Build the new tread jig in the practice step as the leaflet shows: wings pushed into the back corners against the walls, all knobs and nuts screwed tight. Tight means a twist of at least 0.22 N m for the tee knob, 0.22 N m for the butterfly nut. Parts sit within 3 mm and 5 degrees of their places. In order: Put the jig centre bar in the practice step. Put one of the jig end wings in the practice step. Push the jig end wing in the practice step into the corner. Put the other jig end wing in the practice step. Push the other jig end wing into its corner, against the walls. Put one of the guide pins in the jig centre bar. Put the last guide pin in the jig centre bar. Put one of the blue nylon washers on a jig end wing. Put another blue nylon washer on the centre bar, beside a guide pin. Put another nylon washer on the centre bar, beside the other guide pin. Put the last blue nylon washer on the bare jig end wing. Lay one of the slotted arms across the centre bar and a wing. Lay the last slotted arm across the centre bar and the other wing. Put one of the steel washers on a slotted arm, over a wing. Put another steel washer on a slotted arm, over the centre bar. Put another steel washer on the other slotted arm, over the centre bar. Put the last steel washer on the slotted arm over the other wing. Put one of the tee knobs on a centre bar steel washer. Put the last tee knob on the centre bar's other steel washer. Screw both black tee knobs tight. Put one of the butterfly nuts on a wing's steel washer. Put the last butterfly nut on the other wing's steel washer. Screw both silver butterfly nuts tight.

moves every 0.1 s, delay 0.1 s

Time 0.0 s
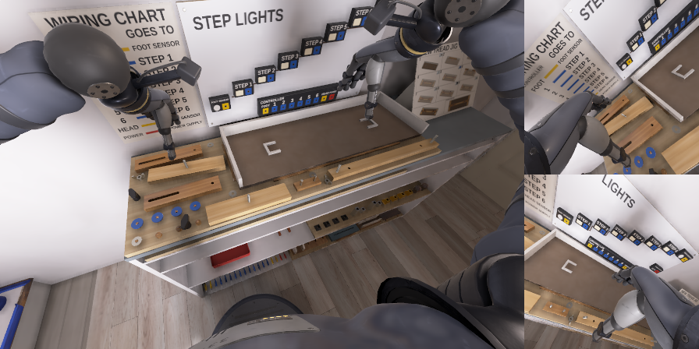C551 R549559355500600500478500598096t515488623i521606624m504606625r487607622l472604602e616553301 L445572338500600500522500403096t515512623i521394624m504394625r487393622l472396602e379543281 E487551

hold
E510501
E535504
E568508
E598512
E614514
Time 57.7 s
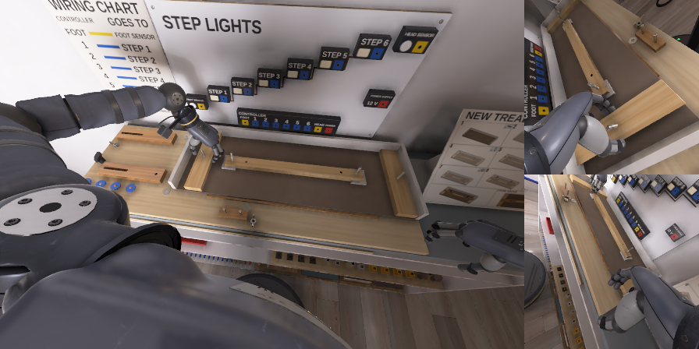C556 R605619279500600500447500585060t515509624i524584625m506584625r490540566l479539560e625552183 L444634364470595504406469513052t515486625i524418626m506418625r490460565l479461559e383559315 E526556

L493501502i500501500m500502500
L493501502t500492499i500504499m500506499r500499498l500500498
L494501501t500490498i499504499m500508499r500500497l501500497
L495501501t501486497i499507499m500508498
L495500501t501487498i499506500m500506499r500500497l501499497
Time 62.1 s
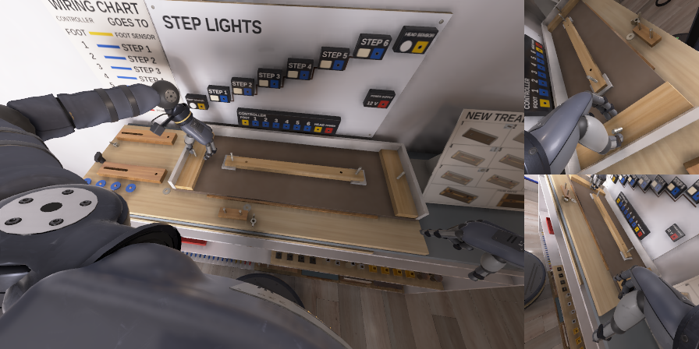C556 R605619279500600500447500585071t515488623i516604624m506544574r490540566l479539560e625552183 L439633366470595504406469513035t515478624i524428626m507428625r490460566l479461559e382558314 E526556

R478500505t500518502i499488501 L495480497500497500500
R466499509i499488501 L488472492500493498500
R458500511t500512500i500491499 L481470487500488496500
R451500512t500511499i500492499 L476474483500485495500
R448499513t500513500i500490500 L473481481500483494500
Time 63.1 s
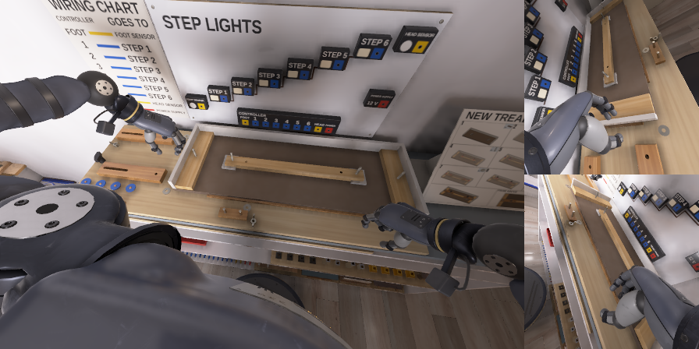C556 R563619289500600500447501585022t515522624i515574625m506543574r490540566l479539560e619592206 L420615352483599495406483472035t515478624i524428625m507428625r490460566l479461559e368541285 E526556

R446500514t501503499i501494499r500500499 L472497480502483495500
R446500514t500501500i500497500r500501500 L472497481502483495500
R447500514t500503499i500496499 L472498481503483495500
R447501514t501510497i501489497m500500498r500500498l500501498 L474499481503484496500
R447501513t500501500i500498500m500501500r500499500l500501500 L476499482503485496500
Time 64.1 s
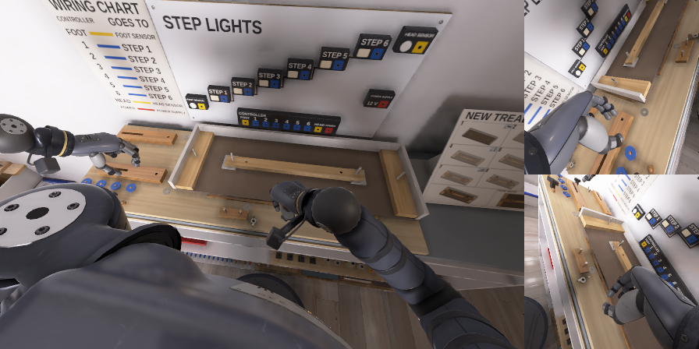C556 R505621305501600499447501585005t515532624i516561625m506544574r490540565l478539559e579615256 L397613335500600500432500427035t515478624i524428625m507428625r490460566l479461559e369532249 E526556

R451508513501499501500t500499500e466496521
R459510510e481488523
R470511507e494484522
R483513505e502486516
R493513503e507489510
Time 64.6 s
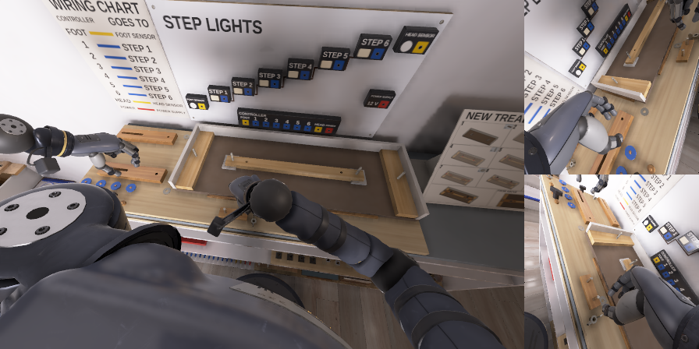C556 R482625311501600500447500585008t515530624i515563625m506544574r490540566l478539559e565611268 L397613335500600500432500427035t515478624i524428625m507428625r490460566l479461559e369532248 E526556

R499508501e506494504
Re503498501
hold
R500500499
hold
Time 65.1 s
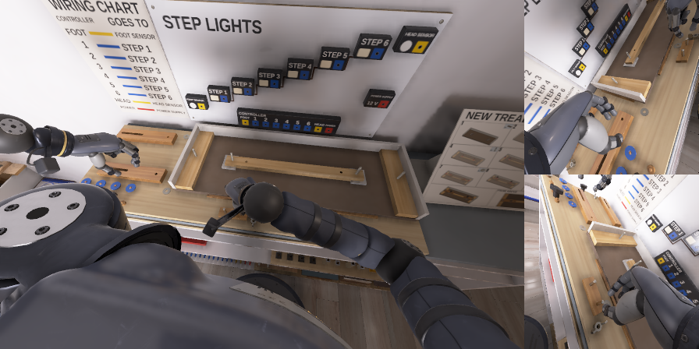C556 R480629311500600500447500585008t515530624i515563625m506544574r490540566l478539559e566608271 L397613335500600500432500427035t515478624i524428625m507428625r490460566l479461559e369532248 E526556

hold
R501505500e503498500
R501510499e506496501
R501514499e508495503
R500515500e506498501
R500511500
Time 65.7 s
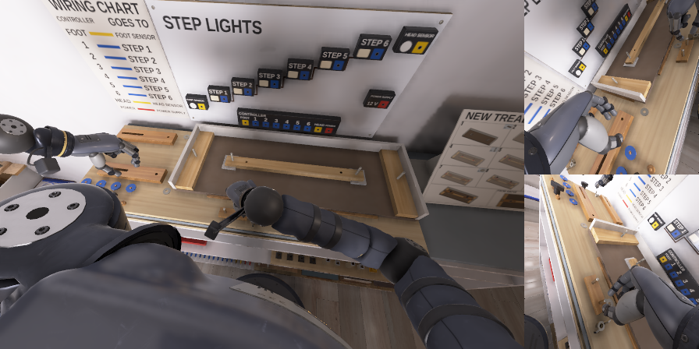C556 R480633311500600500447500585008t515530624i515563625m506544574r490540566l478539559e568607272 L397613335500600500432500427035t515478624i524428625m507428625r490460566l479461559e369532248 E526556

R500507500t500504500i500496500
R501504500t500505500i500495500
R501502500
Rt500504500i501495500
Rt500504500i500495500
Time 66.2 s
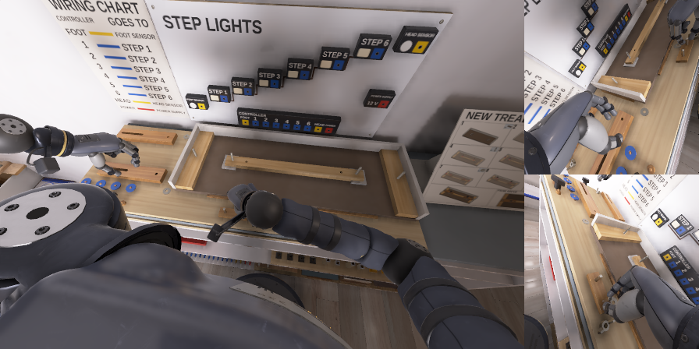C556 R480636311500600500447500585002t515534624i516558626m506544574r490540566l478539559e569607271 L397613335500600500432500427035t515478624i524428625m507428625r490460566l479461559e369532248 E526556

Rt500504500i501495500
Rt500501499i500497499
Rt501506498i501493497m500500498r500500498l501500499
Ri501493497m500500497r500500497l501500497
Rt501508498i501493498m500500497
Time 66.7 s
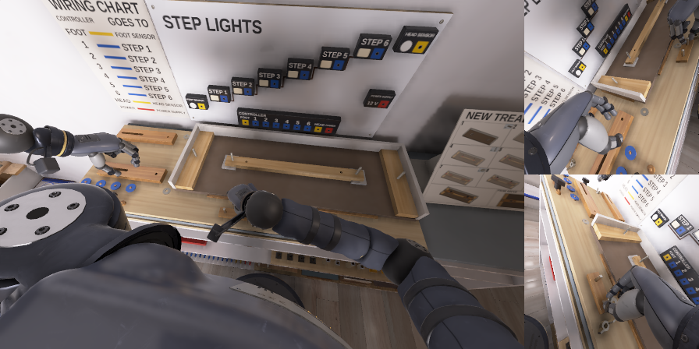C556 R480636311500600500447500585000t515536624i516555626m506544574r490540566l478539559e569607271 L397613335500600500432500427035t515478624i524428625m507428625r490460566l479461559e369532248 E526556

Rt501508498m500500497r500500497
R500499500i501493498m500500497r500500497l500500498
R500493500m500500497l500500498
R502486500m500500497r500500497l500501498
R509483504
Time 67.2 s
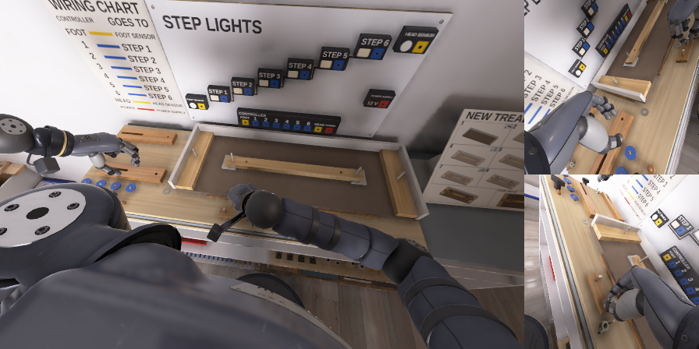C556 R480635311500600500447500585000t515537624i516555626m506544569r490540561l479539555e569607271 L397613335500600500432500427035t515478624i524428625m507428625r490460566l479461559e369532248 E526556

R519483508m500500497r500501498l500501498
R533487513
R543491518
R547493520m500501499r499501499l500501499
R547495520
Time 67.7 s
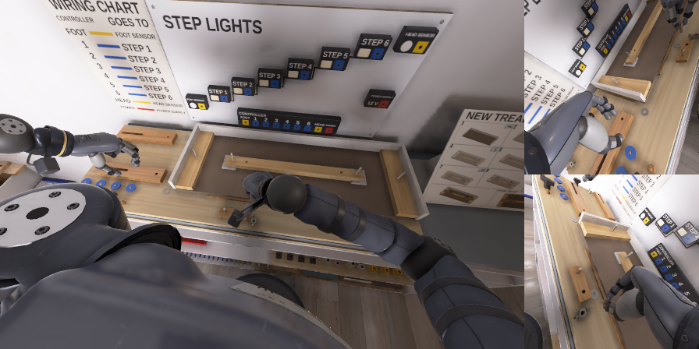C556 R493628317500600500447500585000t515537624i516555626m506544565r490541558l478541553e579603271 L397613335500600500432500427035t515478624i524428625m507428625r490460566l479461559e369532248 E526556

R547497520
R548498521
R548498521e530484487
R548498520
R549499520
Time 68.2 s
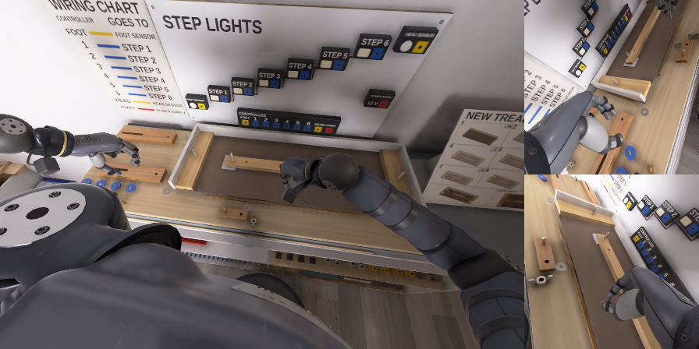C556 R518626328500600500446500584000t515537624i516555626m506545565r490542558l478542552e597596264 L397613335500600500432500427035t515478624i524428625m507428625r490460566l479461559e369532248 E526556

R548500520
R548500521
R548499521
R546500520
R543500518
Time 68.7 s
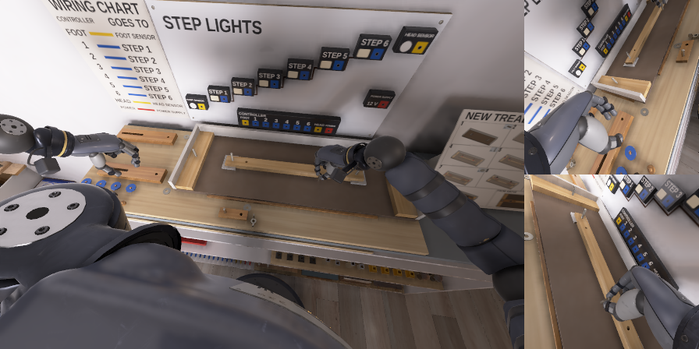C556 R544626339500600500446500584000t515537624i516555626m506545565r490542558l478542552e608590258 L397613335500600500432500427035t515478624i524428625m507428625r490460566l479461559e369532248 E526556

R537500515
R528500512
R519501508
R513502505
hold
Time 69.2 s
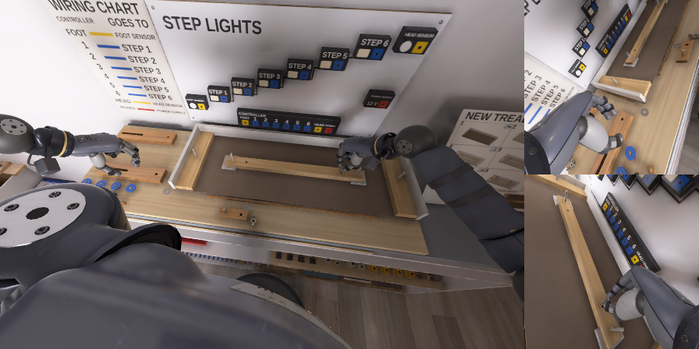C556 R562626347500600500446500584000t515537624i516555626m506545565r490542558l478542552e610587256 L397613335500600500432500427035t515478624i524428625m507428625r490460566l479461559e369532248 E526556

R502501501
hold
hold
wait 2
R500501500
R499503500
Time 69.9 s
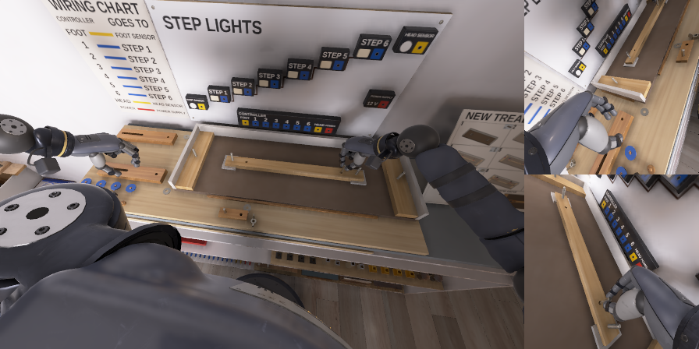C556 R564627347500600500447500585000t515537624i516555626m506545565r490542558l478542552e611587256 L397613335500600500432500427035t515478624i524428625m507428625r490460566l479461559e369532248 E526556

R499504500
R500504500
R501504500
R500504500
hold
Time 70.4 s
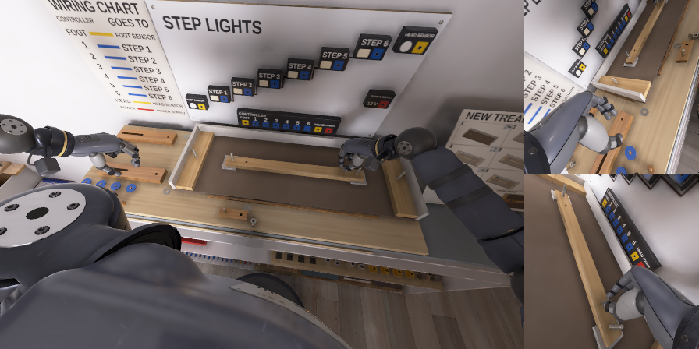C556 R564629348500600500447500584000t515537624i516555626m506545565r490542558l478542552e610587256 L397613335500600500432500427035t515478624i524428625m507428625r490460566l479461559e369532248 E526556

hold
hold
R501501499
R501502498
R501503498
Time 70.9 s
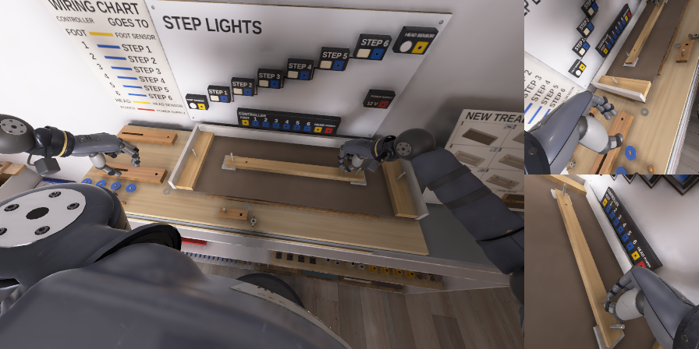C556 R564629347500600500447500585000t515537624i516555626m506545565r490542558l478542552e610588256 L397613335500600500432500427035t515478624i524428625m507428625r490460566l479461559e369532248 E526556

R500504499
R500505500
R500505500t500505499i501494498
Rt500502499i500498499
R500501500t500499500i500501500
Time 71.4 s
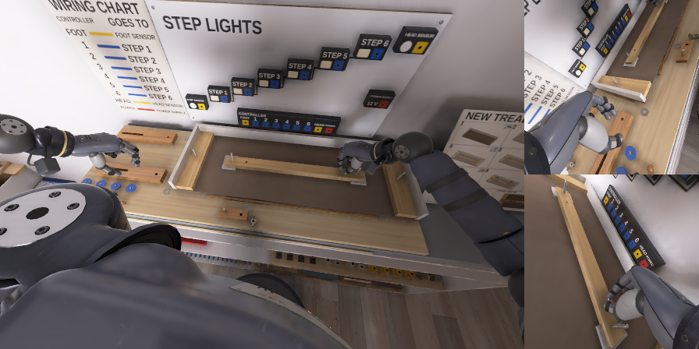C556 R564632347500600500447500585000t515537624i516555626m506545565r490542558l478542552e610589255 L397613335500600500432500427035t515478624i524428625m507428625r490460566l479461559e369532248 E526556

R500501500t501498500i500502500
Rt500497500i499503500
Rt500496500i499504500
Rt500495500i499507500m500500502r500500502l500499502
Rt500497500i499505500m500497505l501498505
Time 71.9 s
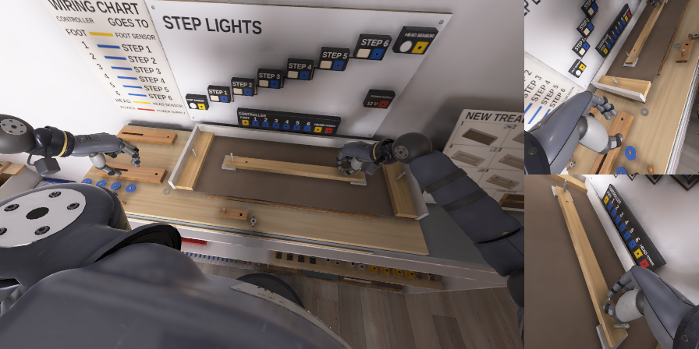C556 R564632347500600500447500585005t515533624i516559626m506545565r490542558l478542552e610589255 L397613335500600500432500427035t515478624i524428625m507428625r490460566l479461559e369532248 E526556

Rm500498505r500499506l500499504
Ri500501500m500500503l500500503
Rm500500502r500499505l500500502
Rm500500502r500500502
Rm500499503r500500502
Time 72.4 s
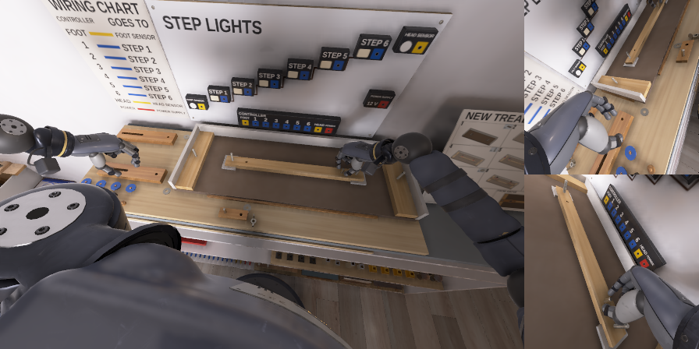C556 R564632347500600500447500585008t515530624i515564626m507543570r490540564l478540558e610589255 L397613335500600500432500427035t515478624i524428625m507428625r490460566l479461559e369532248 E526556

Rm500500502l501500501
Rm500500502
R500499499 L498500500500501500500t500504500i500497500m500496500
R496493498m500501502l500499501 L491500500500506500500
R490488496 L483501501500511500500i500497500
R476490492 L478502502500514500500
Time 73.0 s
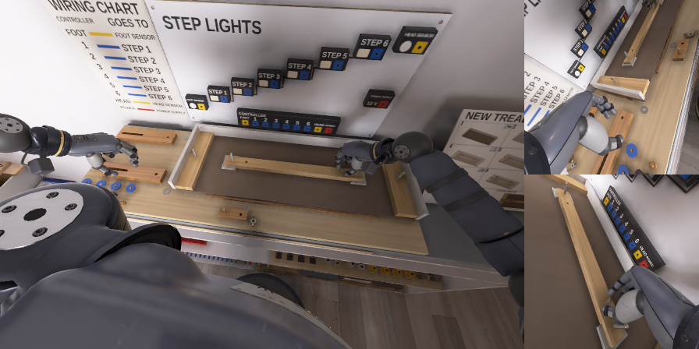C556 R562630347500600500447500585008t515530624i515564626m507543574r490540566l479539559e610589255 L394613335500600500428500431041t515481624i524426626m507425625r490460566l479461559e368534248 E526556

R462495488 L476503502500516500500
R453499484 L475505502499517500500
R450499483 L476507502499516500500
R450500482e486508512 L476510502500516500500
R449500482 L476515502500516500500
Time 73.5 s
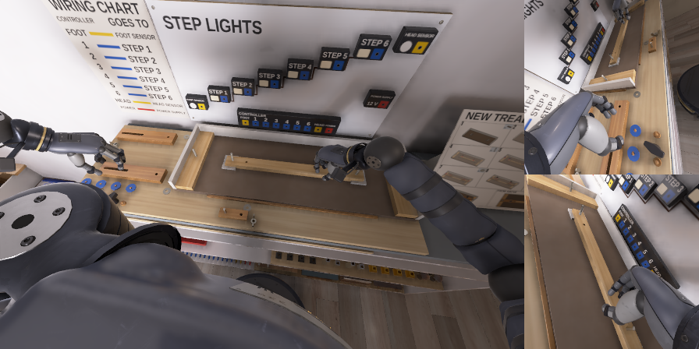C556 R541628339500600500447500585009t515530624i515564626m507544575r490540566l478539560e606591258 L382616336500600500411500455042t515482624i524425626m507424625r490460566l479461559e366542254 E526556

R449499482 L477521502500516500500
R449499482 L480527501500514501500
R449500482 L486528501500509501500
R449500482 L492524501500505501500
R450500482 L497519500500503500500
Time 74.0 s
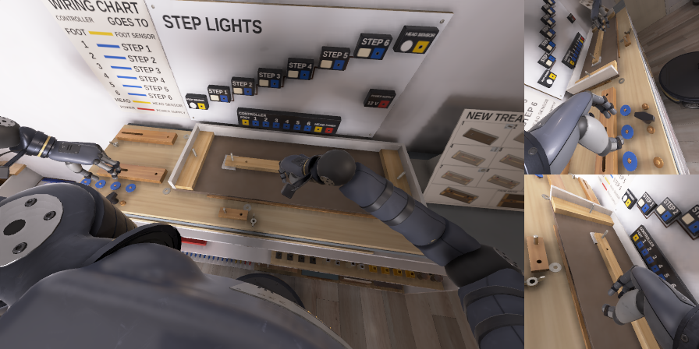C556 R513628329500600500447500585009t515530624i515564626m507544575r490540566l478539560e594597266 L372628337500600500403500477042t515482624i524425626m507424625r490460566l479461559e365549265 E526556

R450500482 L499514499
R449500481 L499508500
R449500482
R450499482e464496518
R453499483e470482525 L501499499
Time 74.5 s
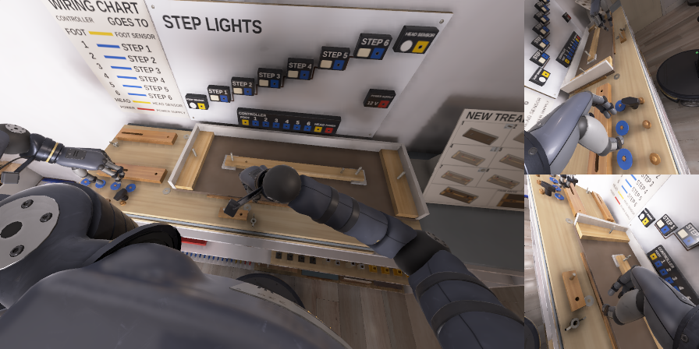C556 R485628320500600500447500585009t515530624i515564626m507544575r490540566l478539560e575602274 L371634337500600500402500479042t515482624i524425626m507424625r490460566l479461559e365551269 E526556

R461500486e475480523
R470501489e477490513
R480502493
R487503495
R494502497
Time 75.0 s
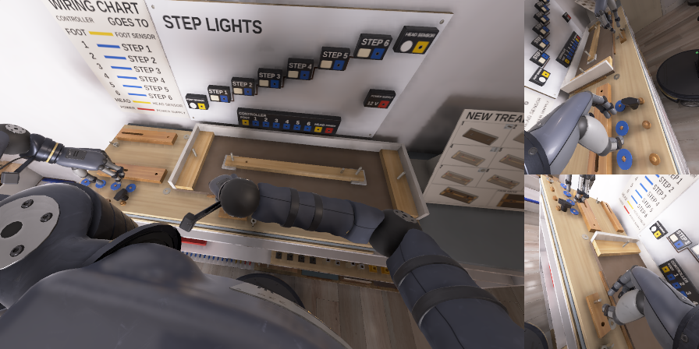C556 R468628314500600500447500585009t515530624i515564626m507544575r490540566l478539560e561596282 L371634337500600500402500479042t515482624i524425626m507424625r490460566l479461559e365551268 E526556

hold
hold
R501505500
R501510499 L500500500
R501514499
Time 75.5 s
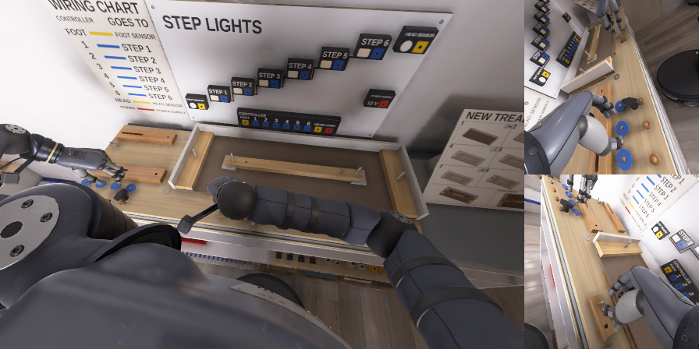C556 R467630313500600500447500585009t515530624i515564626m507544575r490540566l478539560e560597282 L371633337500600500402500479042t515482624i524425626m507424625r490460566l479461559e365551268 E526556

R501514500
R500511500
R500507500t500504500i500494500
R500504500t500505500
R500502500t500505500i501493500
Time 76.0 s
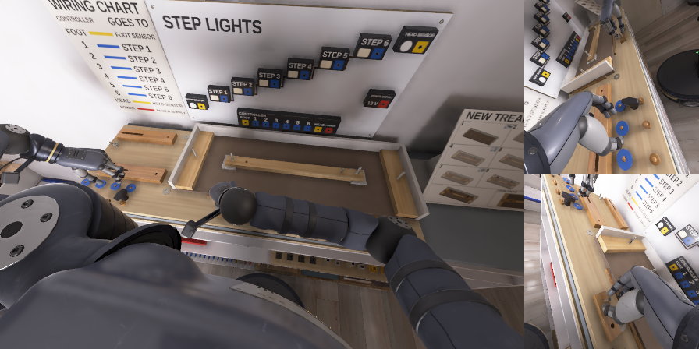C556 R468636313500600500447500585006t515532624i515561626m507544575r490540566l478539560e560600280 L371634337500600500402500479042t515482624i524425626m507424625r490460566l479461559e365551268 E526556

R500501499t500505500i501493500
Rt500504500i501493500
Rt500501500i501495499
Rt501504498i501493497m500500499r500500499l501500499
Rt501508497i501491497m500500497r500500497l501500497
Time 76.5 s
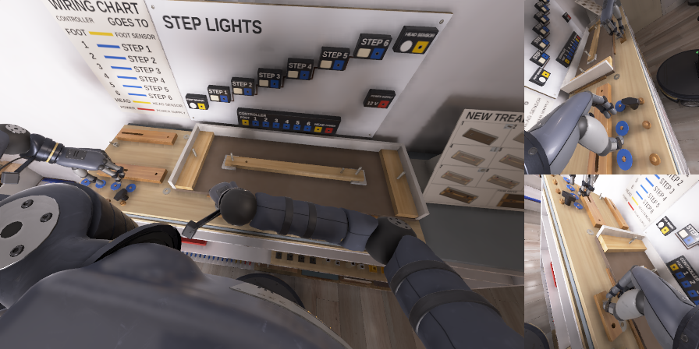C556 R467636313500600500447500585000t515535625i516555626m507544575r490540566l478539560e560600280 L371634337500600500402500479042t515482624i524425626m507424625r490460566l479461559e365551268 E526556

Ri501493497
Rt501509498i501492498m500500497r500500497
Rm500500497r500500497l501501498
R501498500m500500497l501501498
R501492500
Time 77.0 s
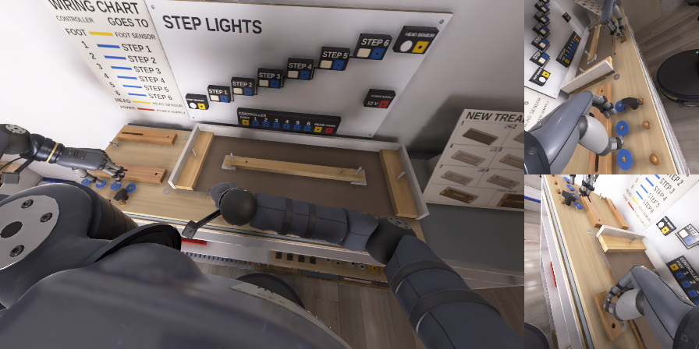C556 R467636313500600500447500585000t515537624i516555626m507544570r490540562l479540556e560600280 L371634337500600500402500479042t515482624i524425626m507424625r490460566l479461559e365551268 E526556

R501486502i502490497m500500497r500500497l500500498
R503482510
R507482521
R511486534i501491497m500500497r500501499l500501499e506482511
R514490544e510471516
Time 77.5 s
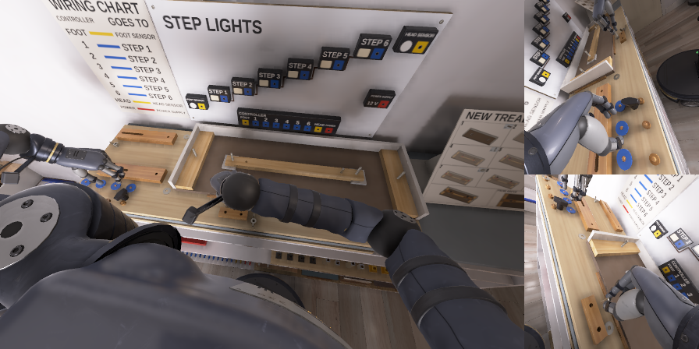C556 R469628319500600500446500584000t515536625i517555626m507544567r490540559l479540553e561597282 L371634337500600500402500479042t515482624i524425626m507424625r490460566l479461559e365551269 E526556

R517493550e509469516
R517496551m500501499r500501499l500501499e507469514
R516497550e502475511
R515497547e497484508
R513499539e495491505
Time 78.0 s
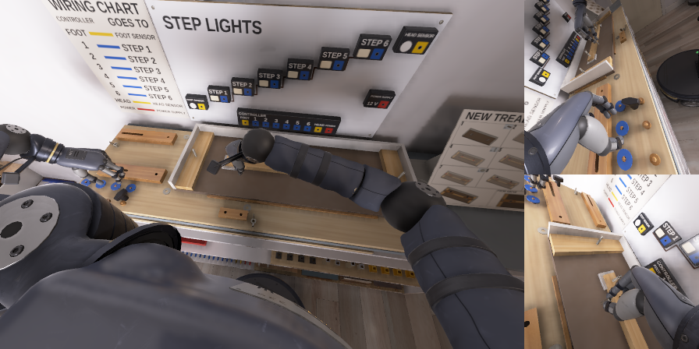C556 R478626346500600500446500584000t515536625i516555626m507545564r490542558l478542552e564582290 L371634337500600500402500479042t515482624i524425626m507424625r490460566l479461559e365551268 E526556

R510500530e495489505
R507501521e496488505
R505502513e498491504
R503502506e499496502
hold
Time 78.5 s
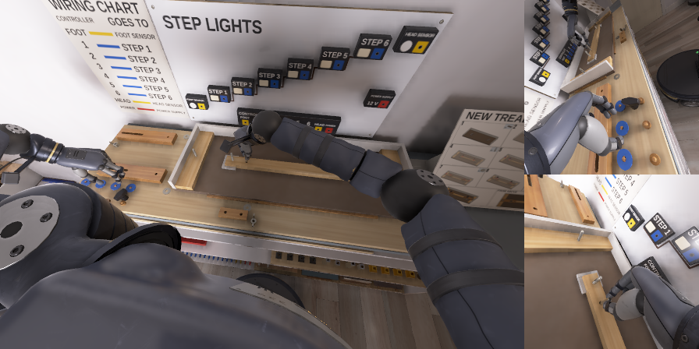C556 R482626359500600500446500584000t515536625i516555626m507545564r490542558l478542552e562576292 L371633337500600500402500479042t515482624i524425626m507424625r490460566l479461559e365551268 E526556

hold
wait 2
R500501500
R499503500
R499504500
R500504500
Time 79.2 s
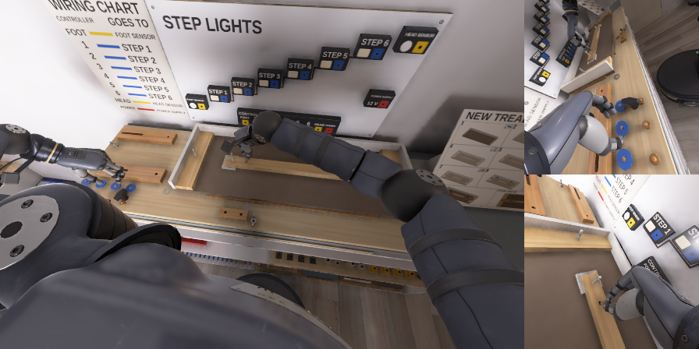C556 R482627359500600500447500585000t515536625i516555626m507545564r490542558l478542552e561576292 L371634337500600500402500479042t515482624i524425626m507424625r490460566l479461559e365551268 E526556

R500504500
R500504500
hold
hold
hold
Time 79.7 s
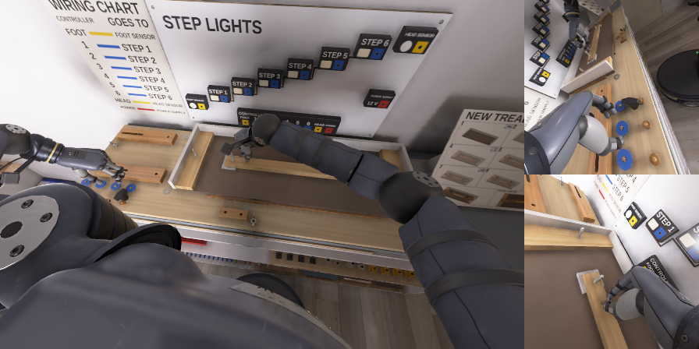C556 R482629359500600500447500585000t515536625i516555626m507545564r490542558l478542552e561577292 L371634337500600500402500479042t515482624i524425626m507424625r490460566l479461559e365551268 E526556

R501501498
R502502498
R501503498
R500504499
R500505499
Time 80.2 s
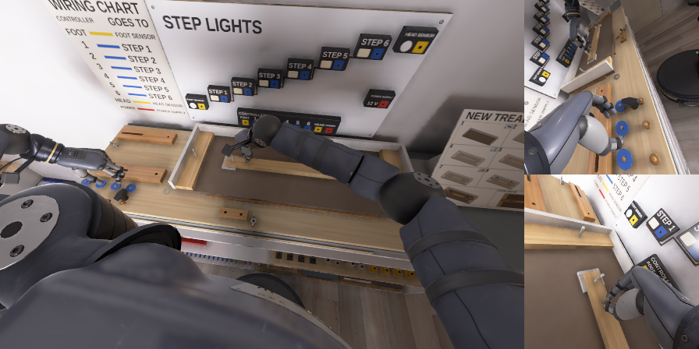C556 R482630359500600500447500585000t515536625i516555626m507545564r490542558l478542552e561577292 L371634337500600500402500479042t515482624i524425626m507424625r490460566l479461559e365551268 E526556

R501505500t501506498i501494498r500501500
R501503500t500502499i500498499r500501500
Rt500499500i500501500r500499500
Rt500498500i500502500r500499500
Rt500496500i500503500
